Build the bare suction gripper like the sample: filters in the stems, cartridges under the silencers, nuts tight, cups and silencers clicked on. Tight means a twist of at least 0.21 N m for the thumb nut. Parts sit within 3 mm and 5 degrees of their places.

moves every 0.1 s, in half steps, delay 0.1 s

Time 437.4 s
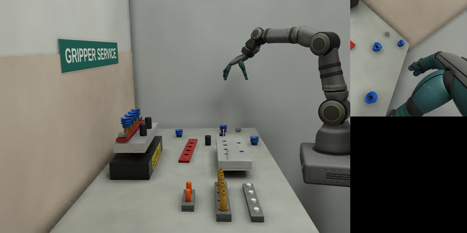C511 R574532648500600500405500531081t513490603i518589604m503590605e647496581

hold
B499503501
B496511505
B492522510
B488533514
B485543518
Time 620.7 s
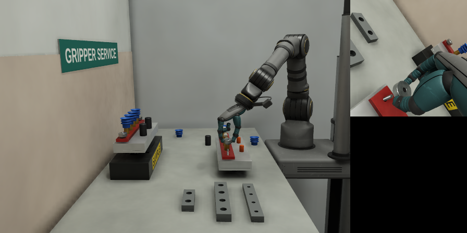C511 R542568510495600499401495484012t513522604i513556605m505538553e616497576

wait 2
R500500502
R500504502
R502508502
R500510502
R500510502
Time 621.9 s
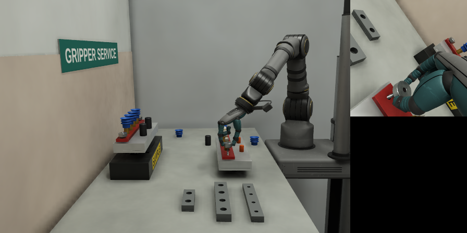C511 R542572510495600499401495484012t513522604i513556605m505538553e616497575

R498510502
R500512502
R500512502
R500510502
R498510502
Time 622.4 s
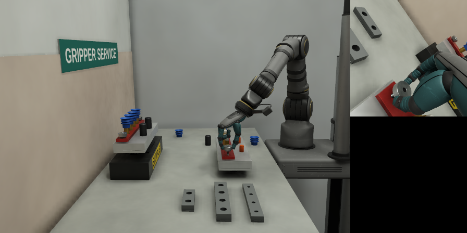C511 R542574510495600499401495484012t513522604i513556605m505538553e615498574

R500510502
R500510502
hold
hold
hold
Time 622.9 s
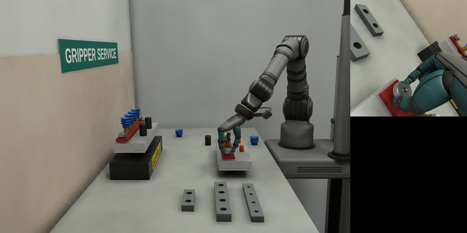C511 R542576510495600499401495484014t512521604i512558605m505538553e615498573

Rt500505499i501495499
R500498502t500499500i500499500
Ri500501500
Rt500498500i500502500
Rt500498500i500502500
Rt500497500i500502500
Rt500495500i500505500m500499503
Rm500500505
Rm500500505
Rm500500505
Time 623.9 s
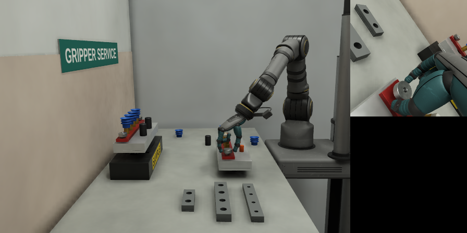C511 R542576510495600499401495484022t512516604i512564605m505537558e615498573

R510500504500500496500t501499500m500500504
R520500507500500490500m500500503
R520500513m500500502
R511498518500500494500
R507500522
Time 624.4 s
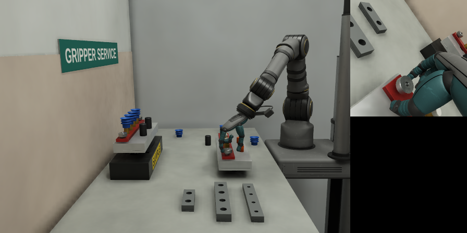C511 R545576512499600500401499484026t513515604i512569606m505537562e616497575

R509500520i501493499
R513500516i501492499
R518498511i501492499
R520498507i501491500
R520498501i501491500
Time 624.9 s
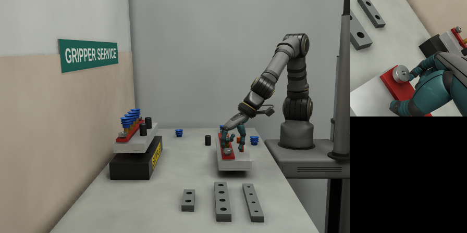C511 R548576515500600500401500484025t513515604i512567605m505537562e618496578

R520498493
R518498487i502493499
R515500483
R511500478i502498500
R505500478i501502501
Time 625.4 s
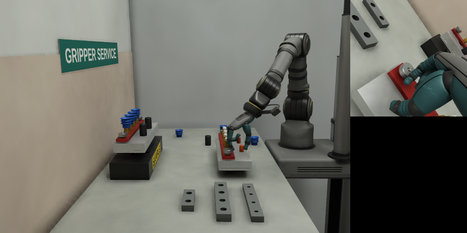C511 R552576513500600500401500484019t513515604i513557604m505537562e619496578

R499500478i501504501
R493502480i500506501
R491500484i500506501
R486500487i499507501
R482500491i499508501
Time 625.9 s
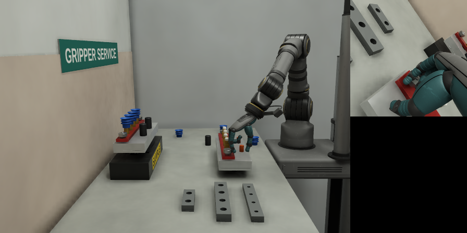C511 R551576508500600500401500484021t513515604i514559605m505537562e617497574

R478500499i499508500
R480498503i499506500
R480498509i498505500
R481498515i498505500
R483500521
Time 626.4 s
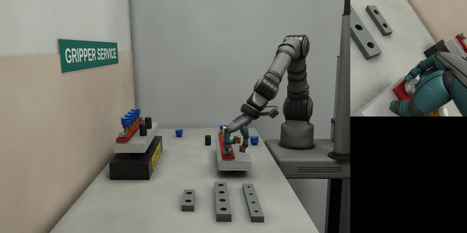C511 R547576508500600500401500483024t513515604i514566606m505537562e615498573

R487500524
R493498524i498499499
R499498524i498496499
R505500524i499495500
R509500520i500493500
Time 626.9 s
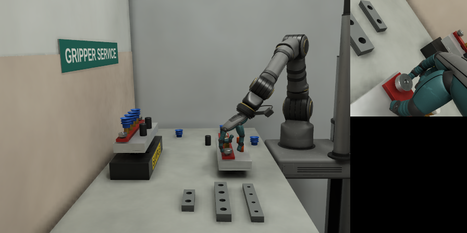C511 R545576513500600500401500484026t513515604i511569605m505537562e616497576

R511500516i501493500
R516498513i501492500
R518498507i502492500
R520498501i502492500
R520498495i502492499
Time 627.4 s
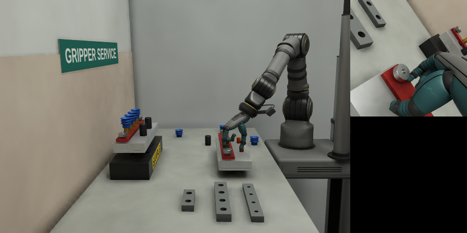C511 R548576515500600500401500484024t513515604i511566605m505537562e618496578

R518498489
R515498483i502494500
R511500476
R505500476i502500501
R501502478i501503501
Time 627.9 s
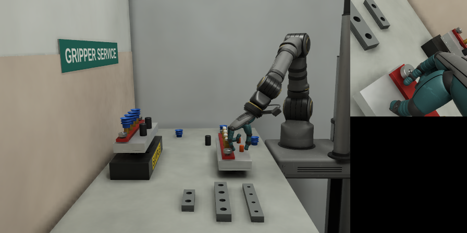C511 R552576512500600500401500484019t513515604i513557605m505537562e618496577

R495502480i501505501
R491500482i500507501
R487500485i500508500
R482500491i499508500
R480500499i499506500
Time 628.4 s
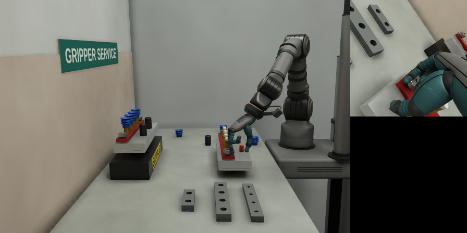C511 R550576507500600500401500484022t513515604i514561605m505537562e616498574

R480498505i499506500e500504490
R480498511i498506500e502502494
R481498515
R483498519
R487500524i497502500
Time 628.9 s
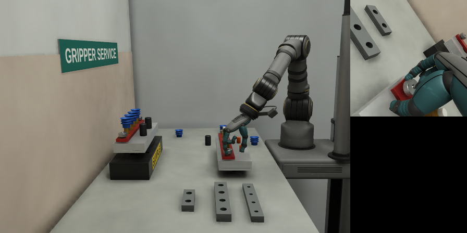C511 R546576509500600500401500483025t513515604i514568605m505537562e616498573

R493500526
R499500526i498497500
R503500524i499495500
R509498520i500493500
R511498516i501493500
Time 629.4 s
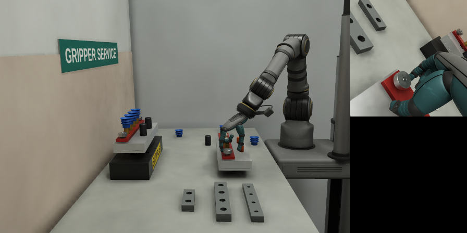C511 R546576514500600500401500484026t513515604i511569605m505537562e617497576

R516498513i501493500
R518498507i502492500
R520498501
R520500495i502492499
R518500489
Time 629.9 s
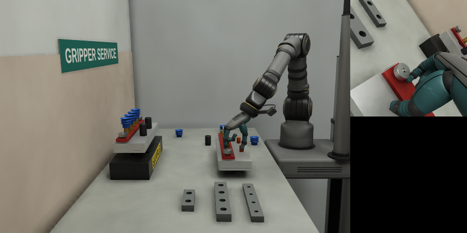C511 R549576515500600500401500484024t513515604i511565605m505537562e619496578

R515498483i502494499
R511498478
R505500478i502501500
R499500478i501503501
R493500482i501505501
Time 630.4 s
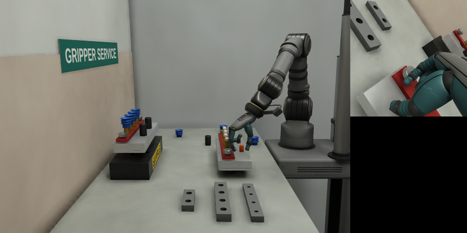C511 R552576511500600500401500484020t513515604i514558604m505537562e619497576

R491500484i500505501
R486500487i500506501
R482500491i499507501
R480500499i499506501
R480498503i499505500
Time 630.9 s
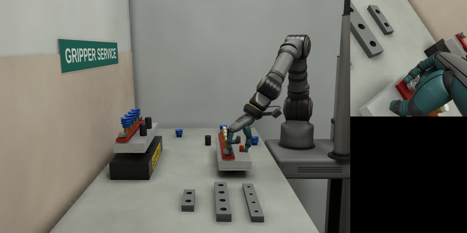C511 R549576507500600500401500484022t513515604i514562605m505537562e617498573

R480500509i498505500
R481500515i498505500
R483498521
R487498524
R493498518i498499500
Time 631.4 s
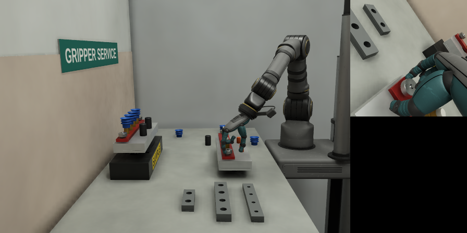C511 R545576510500600500401500483026t513515604i513569606m505537562e616498573

Ri498497499
Ri499495499
Ri499494499
Ri500493500
Ri500493500
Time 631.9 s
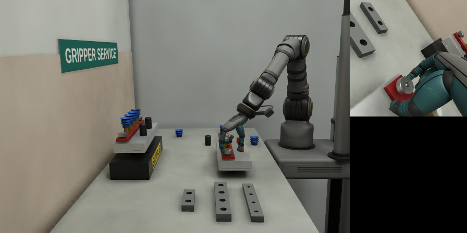C511 R545576510500600500401500483026t513515604i512569605m505537562e616498574

Ri500492500
R502500506i501491500
R502500512i501490499
R503500518i501490499
R507500520i501489499
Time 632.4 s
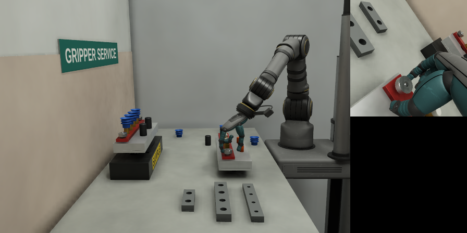C511 R545576512500600500401500484025t513515604i512568605m505537562e616497575

R511500520i501489499
R515498517i501489499
R520498511i502489499
R522498505i502490499
R522498499
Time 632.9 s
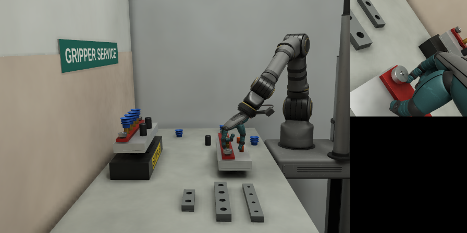C511 R548576515500600500401500484022t513515604i512561605m505537562e618496578

R520500493
R518500489i501497499
R515500485i501500500
R511500482i501503500
R505500482i500505501
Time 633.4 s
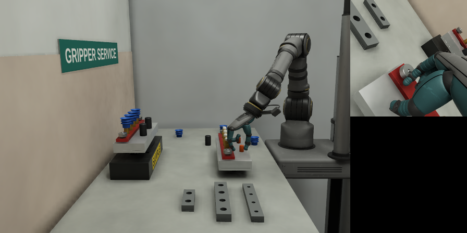C511 R552576512500600500401500484019t513515604i514557604m505537562e619496577

R501498482i499507501
R495498482i499507501
R489500484i499508501
R484500487i499508501
R482500493i499508500
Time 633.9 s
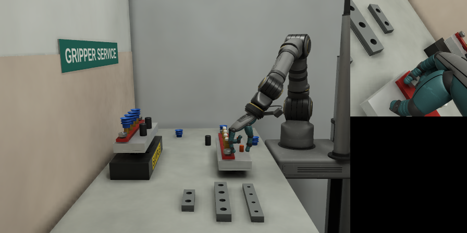C511 R551576508500600500401500483021t513515604i513561605m505537562e617497574

R480500499i499508500
R478500505i499508500
R478500511
R479498515
R483498521i498504500
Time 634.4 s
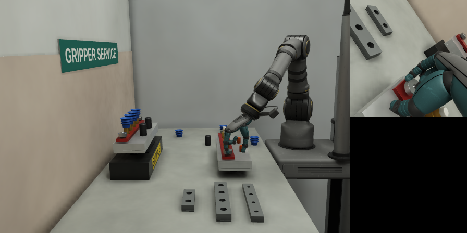C511 R547576508500600500401500483025t513515604i513568605m505537562e616498573

R487498524
R493498526i498499500
R497500526i499496500
R503500524i500495500
R507500520i500494500
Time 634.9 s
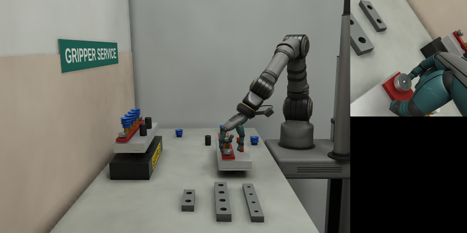C511 R545576513500600500401500484026t513515604i511570605m505537562e617497575

R513498516i501493500
R516498511i501492500
R518498505i501493500
R518500501
R520498495i502493500
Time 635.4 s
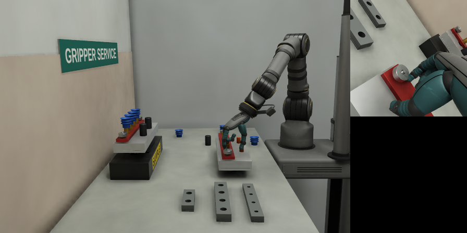C511 R549576515500600500401500484024t513515604i511566606m505537562e618496578

R518498489i502493499
R515498483
R511500478i502496500
R505500478i502500500
R499500478i501502501
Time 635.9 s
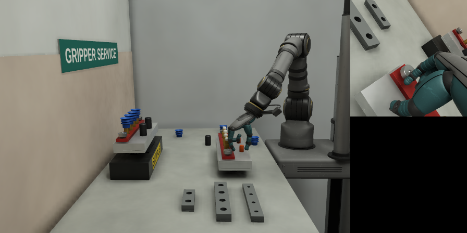C511 R552576512500600500401500484020t513515604i513558605m505537562e619496577

R493500482i500504501
R491500484i499505501
R486500489i499506500
R482500491i499507500
R480500499i499507500
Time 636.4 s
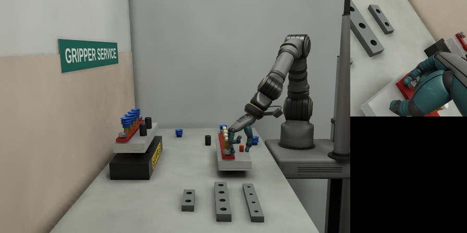C511 R550576508500600500401500483021t513515604i513561605m505537562e617498574

R480498503i499507500
R480498511
R479498515
R483500521i498505500
R487500526
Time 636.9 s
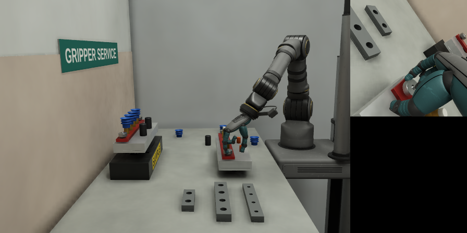C511 R546576509500600500401500483025t513515604i514568605m505537562e616498573

R493500526
R497498526i498497500
R503498524i499495500
R507498522i499493500
R513500516i500493500
